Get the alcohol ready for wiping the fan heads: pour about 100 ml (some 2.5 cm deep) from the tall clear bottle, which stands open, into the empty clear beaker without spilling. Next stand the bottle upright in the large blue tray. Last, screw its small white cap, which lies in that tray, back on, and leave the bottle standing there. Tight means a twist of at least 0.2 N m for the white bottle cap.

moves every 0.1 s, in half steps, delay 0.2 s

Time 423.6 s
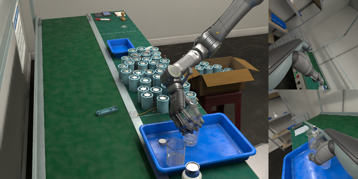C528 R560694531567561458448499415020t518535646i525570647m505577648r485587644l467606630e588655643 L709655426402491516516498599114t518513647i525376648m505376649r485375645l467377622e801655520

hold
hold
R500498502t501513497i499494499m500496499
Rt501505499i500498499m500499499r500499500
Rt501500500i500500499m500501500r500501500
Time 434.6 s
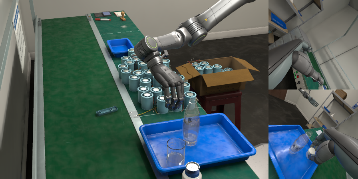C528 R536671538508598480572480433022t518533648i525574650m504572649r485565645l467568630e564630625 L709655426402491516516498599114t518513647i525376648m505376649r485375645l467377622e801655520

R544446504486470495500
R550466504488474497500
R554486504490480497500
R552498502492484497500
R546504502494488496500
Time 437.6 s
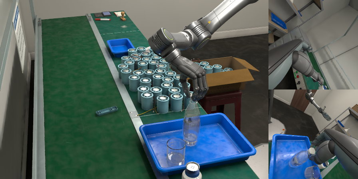C528 R555665535504600495590494456022t518533648i526573650m504572649r485565645l467568630e569634614 L709655426402491516516498599114t518513647i525376648m505376649r485375645l467377622e801655520

hold
hold
R500500504
hold
hold
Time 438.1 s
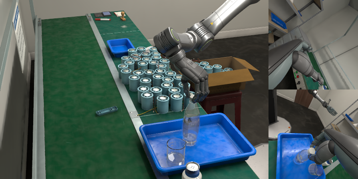C528 R554665536500600500590500456022t518533648i526573650m504572649r485565645l467568630e570634611 L709655426402491516516498599114t518513647i525376648m505376649r485375645l467377622e801655520

hold
hold
R500500504
hold
hold
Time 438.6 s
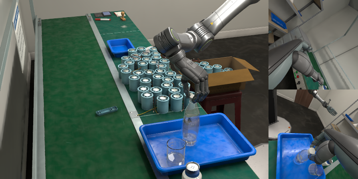C528 R554665536500600500590500456022t518533648i526573650m504572649r485565645l467568630e570634611 L709655426402491516516498599114t518513647i525376648m505376649r485375645l467377622e801655520

hold
R500500502t503523493i498484494m501493497
R500504502t505535487i498477491m501490496
R500510502t505541483i498474489m501488495
R502512502t505542483i499474489m501487495
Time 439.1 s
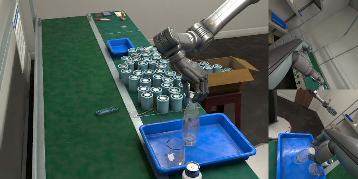C528 R554666536500600500590500456021t518533648i525573650m504571649r485565645l467568630e570634612 L709655426402491516516498599114t518513647i525376648m505376649r485375645l467377622e801655520

R502514502i499473489l501499500
R500512502500510500500
R500510502502522500500
R498510504502538500500
R500510504500550500500
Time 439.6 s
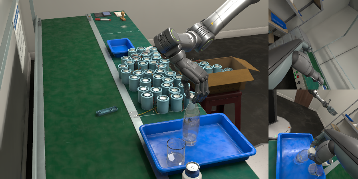C528 R554666536500600500589500454020t518534648i526573649m505571649r485565645l468567630e570634613 L709655426402491516516498599114t518513647i525376648m505376649r485375645l467377622e801655520

R500510504500560500500
R502510504500564498500
R502510504500566498500
R500510502500566500500
R500510502500564500500t507542482
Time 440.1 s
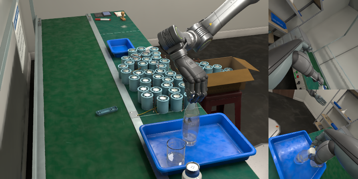C528 R555666536500600501565501424020t517534648i525572649m505571649r485565645l468567630e571638623 L709655426402491516516498599114t518513647i525376648m505376649r485375645l467377622e801655520

R500510502500564500500
R502510504498564500500
R502510504500566500500
R502512504500566500500
R500510502500566500500
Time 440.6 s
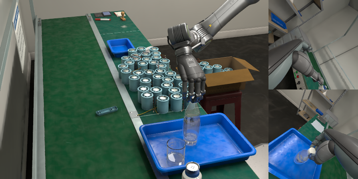C528 R555666535500600500524500403020t518534648i526573649m505571649r485565645l468567630e574643632 L709655426402491516516498599114t518513647i525376648m505376649r485375645l467377622e801655520

R500510502500564500500
R500510502500564500500
R500510502500566500500
R500510502502566500500
R500510502502566500500
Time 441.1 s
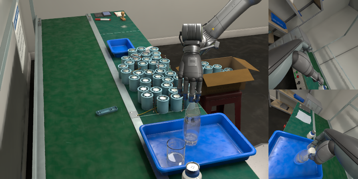C528 R555666535500600500478500402020t518534648i526573649m505571649r485565645l468567630e581649634 L709655426402491516516498599114t518513647i525376648m505376649r485375645l467377622e801655520

R500510502502564500500
R500510502502566500500
R500510502502566500500t507541483
R500510502502566500500
R502510502502564500500
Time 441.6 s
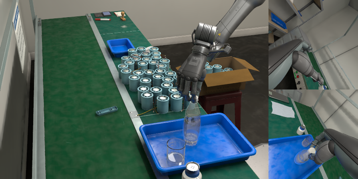C528 R554666535500600500436500423020t518534648i526573650m505571649r485565645l468567630e590656626 L709655426402491516516498599114t518513647i525376648m505376649r485375645l467377622e801655520

R502510502502564500500
R500510502502566500500
R500510502502566500500
R500510502502564500500
R500510504502556500500
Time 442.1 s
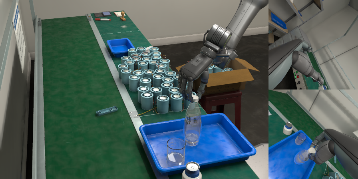C528 R554666535500600499408500460020t519534648i525573650m505571649r485565645l468567630e600659614 L709655426402491516516498599114t518513647i525376648m505376649r485375645l467377622e801655520

R500510504502544500500
R500510504502528500500
hold
R500510504502506498500
hold
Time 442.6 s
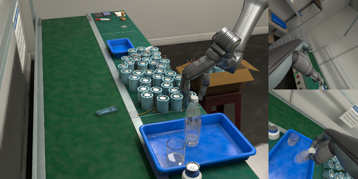C528 R554666535500600499400499492020t519534648i525573650m505571649r485565645l468567630e605659606 L709655426402491516516498599114t518513647i525376648m505376649r485375645l467377622e801655520

hold
hold
R498502502500500500500
hold
R500502504
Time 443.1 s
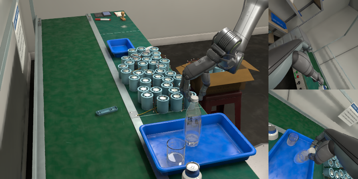C528 R554666535500600500400500493020t519534648i525573650m505571649r485565645l468567630e605659605 L709655426402491516516498599114t518513647i525376648m505376649r485375645l467377622e801655520

R500500504t504531489i498479492m501491496
Rt501511498i499493498m500497499
Rt500499500i501500500m500501500
Ri501501500r500501500l500501500
Rm500501500r500502500l500502500
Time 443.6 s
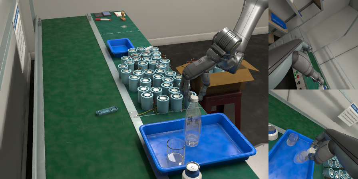C528 R554666535499600500400499493022t519532648i525573650m505571649r485565645l468567630e605659605 L709655426402491516516498599114t518513647i525376648m505376649r485375645l467377622e801655520

Rt500500499i500501500m500501500r500502500l500502500
Rt500498500i500503500m500503500r500504500l500504500
Rt500496500i499507500m500509500r500508500l500509500
Rt499494500i499509499m500511500r500514500l501510500
Rt499493500i499509499m500511500r500511499l499515500
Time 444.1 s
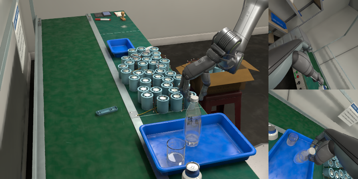C528 R554666535500600500400500493028t519530648i526577650m505574649r485569645l468571630e605659605 L709655426402491516516498599114t518513647i525376648m505376649r485375645l467377622e801655520

Rt499496500r500511500l500513500
Rt500499500i500503500r500508500
Rl500504500
hold
R500498502500498498500
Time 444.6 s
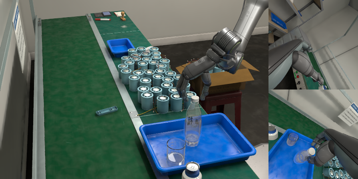C528 R554666535500600500400500493046t518523648i525587649m505587649r485587645l468589630e605659605 L709655426402491516516498599114t518513647i525376648m505376649r485375645l467377622e801655520

R500498502500482500500
R500498502500462500500
R500500504500432500500
R500500504500410500500
R500500506500394498500
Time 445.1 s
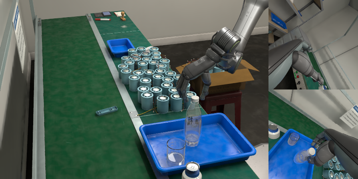C528 R554666535500600500403500475045t518524648i525587649m505587649r485588645l467590630e603659610 L709655426402491516516498599114t518513647i525376648m505376649r485375645l467377622e801655520

R500498506498390498500
R502498506498388498500
R502496506498388498500
R502498506498388498500
R500496506498392496500
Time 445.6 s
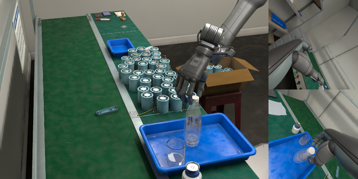C528 R554667535499600502442501418045t518524648i525587649m505587649r485588645l467590630e587653629 L709655426402491516516498599114t518513647i525376648m505376649r485375645l467377622e801655520

R498496504496394496500
R498496504496396496500
R498496502498396496500
R500496502498396498500
R498496502498394498500
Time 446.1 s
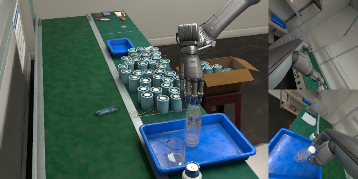C528 R555667536499600501517501401045t518524648i525587649m505587649r485588645l467590630e574643632 L709655426402491516516498599114t518513647i525376648m505376649r485375645l467377622e801655520

R500496502500390498500
R500496502500398498500
R502496502500416498500
R502496502500444498500
R502496502500470500500
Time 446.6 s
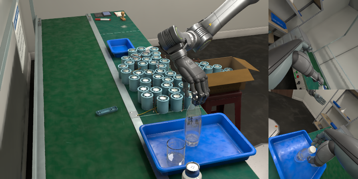C528 R554666536499600500580501440045t518524648i525587649m505587649r485588645l467590630e570635616 L709655426402491516516498599114t518513647i525376648m505376649r485375645l467377622e801655520

R500496504502488500500
R500498504
hold
hold
R506498498t500503500i500498500m500497500r500498500l500498500
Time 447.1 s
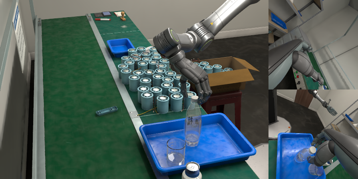C528 R554666536500600500590500456045t518524648i525587649m505587649r485588645l467590630e570634611 L709655426402491516516498599114t518513647i525376648m505376649r485375645l467377622e801655520

R510498495t500505500i500496500m500494500r500495500l500495500
R510496495t500505500i500496500r500495500
Rt500504500i500496500m500494500r500495500l500495500
Rt500504500i500496500m500494500r500495500l500495500
Rt500504500i500496500m500494500r500495500l500495500
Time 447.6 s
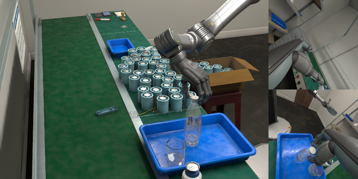C528 R555666535500600501590500456036t518529648i525583649m505581649r485583645l467586630e571634611 L709655426402491516516498599114t518513647i525376648m505376649r485375645l467377622e801655520

Rt500504500i500496500m500494500r500495500l500495500
Rt500504500i500496500m500494500r500495500l500495500
Rt499499500i500496500m500497499r500495500l500495500
Ri500495500m500500499r500495500l500495500
Ri500495500r500495500l500495500
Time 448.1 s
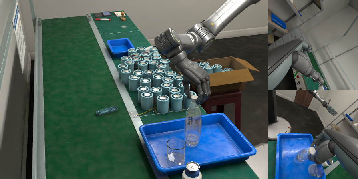C528 R555666535500600501590500456025t518532648i525577649m504574650r485575645l467577630e571634611 L709655426402491516516498599114t518513647i525376648m505376649r485375645l467377622e801655520

Rt500503500i501500500m500499500r500496500
Rt502518496i500494498m500495499
Rt503531490i499487495m501491497
Rt503532488i499484494m501490496
Rt502528490
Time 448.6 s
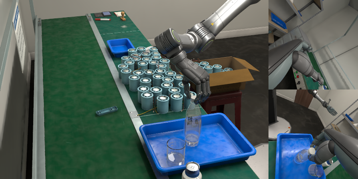C528 R555666535500600501590500456022t518534648i525575649m504573649r485569645l467572630e571634611 L709655426402491516516498599114t518513647i525376648m505376649r485375645l467377622e801655520

Rt502526491
hold
hold
R500502502
R498510504
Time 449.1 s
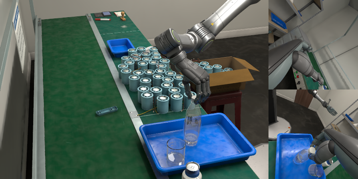C528 R555666535500600500590500456021t519536647i526575649m505573649r485569645l467572630e571634611 L709655426402491516516498599114t518513647i525376648m505376649r485375645l467377622e801655520

R498516504
R498518506t503530489i498482494m501489495
R498516504500506500500t503534487i498480493m501488495
R500512504500516500500t504538484i498478492m501487495
R500512504500532500500
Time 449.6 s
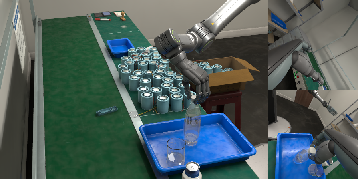C528 R555667535500600500590500456020t519535648i525575649m505573649r485569645l467572630e571634611 L709655426402491516516498599114t518513647i525376648m505376649r485375645l467377622e801655520

R500512504500546498500
R500512504500558498500m500486494
R500510506500562498500
R500510504500564500500
R500510504500566500500
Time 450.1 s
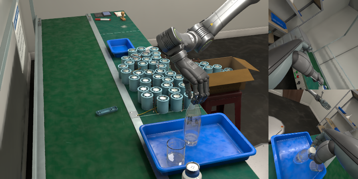C528 R555667535500600500574500433020t519536647i524575649m504573649r485569645l467572630e571638620 L709655426402491516516498599114t518513647i525376648m505376649r485375645l467377622e801655520

R500510504500566500500
R500510504500566500500
R500510504500566500500
R500510504500566500500
R500510504500564500500
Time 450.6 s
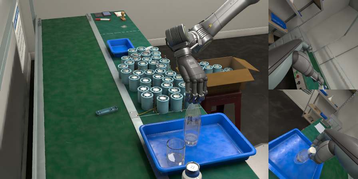C528 R555667535500600500536500407020t519536647i524575649m504573649r485569645l467572630e574642630 L709655426402491516516498599114t518513647i525376648m505376649r485375645l467377622e801655520

R500510504500564500500t503537484i500477491
R500510504500564500500
R502510504500566500500
R502512504500566500500
R502510504500566500500
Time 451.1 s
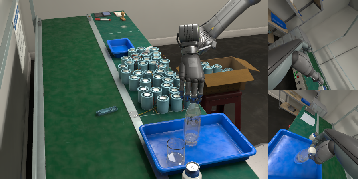C528 R555667535500600500491500400020t518536647i525575649m504573649r485569645l467572630e579648634 L709655426402491516516498599114t518513647i525376648m505376649r485375645l467377622e801655520

R500510502500566500500
R500510502500566500500
R500510502502566500500
R500512504502564500500
R500510504502564500500
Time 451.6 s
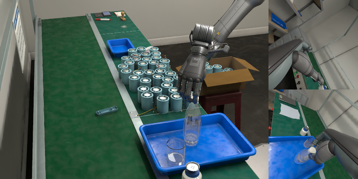C528 R555667535500600499447499415020t518536647i525575649m504573649r485569645l467572630e589655629 L709655426402491516516498599114t518513647i525376648m505376649r485375645l467377622e801655520

R502510502502566500500
R502510502502566498500
R502510502502566498500
R500510504502566500500
R500510502502566500500
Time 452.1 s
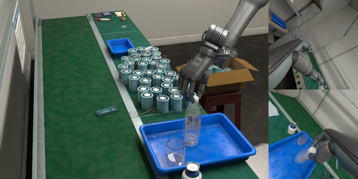C528 R555667535500600499414499448020t518536647i525575649m504573649r485569645l467572630e599659617 L709655426402491516516498599114t518513647i525376648m505376649r485375645l467377622e801655520

R500510502502560500500
R500510502502550500500
R500508504502534500500
hold
hold
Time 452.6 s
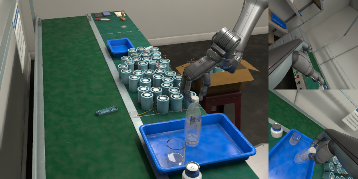C528 R555667535499600499401499490020t518536647i525575649m504573649r485569645l467572630e606660606 L709655426402491516516498599114t518513647i525376648m505376649r485375645l467377622e801655520

hold
hold
R500502502
hold
R500500504
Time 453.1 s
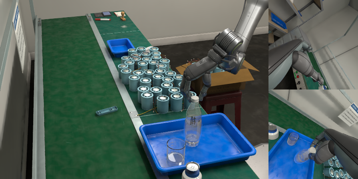C528 R555667535499600500400499493020t518536647i525575649m504573649r485569645l467572630e607660605 L709655426402491516516498599114t518513647i525376648m505376649r485375645l467377622e801655520

R500498504t503528490i499483494m502489495
Rt501510498i499494499m501496499
Rt499500500i500501500m499500500
Rt499500500m499500500r500501500l500501500
Rt500500499i500501500m500501500r500502500l500502500
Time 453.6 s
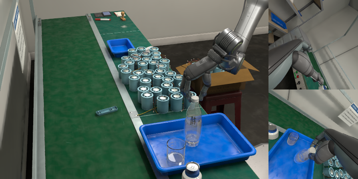C528 R555667535500600500400500493022t518535648i525576649m504574649r485569645l467572630e607660605 L709655426402491516516498599114t518513647i525376648m505376649r485375645l467377622e801655520

Rm500501500r500502500l500502500
Rt500498500i500503500m500503500r500504500l500504500
Rt500494500i500507500m500508500r500508500l500508500
Rt500492500i500510499m501510499r500511500l500511500
Rt500495500i500506500m501507500r500511500l500511500
